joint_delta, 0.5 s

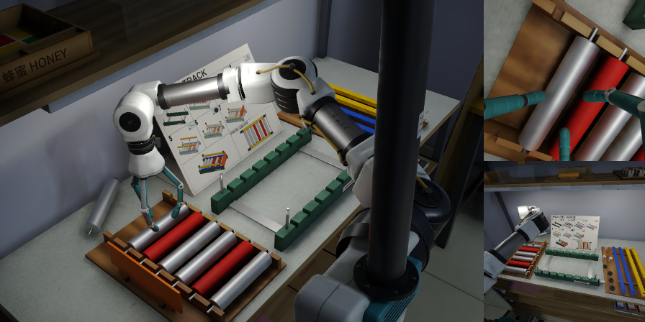R joints 109 26 -114 68 -67 85 37, 621 -105 890, -14 0 -99, -99 0 14, 55, tips 0 -34 199, 29 17 200, -29 17 200. Torso joints 279. Base. Camera -163 513 1815, 51 -61 -61, -77 -64 -1

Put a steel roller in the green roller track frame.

R470496494495485472500500t500500500i500500500m500500500 B500500500
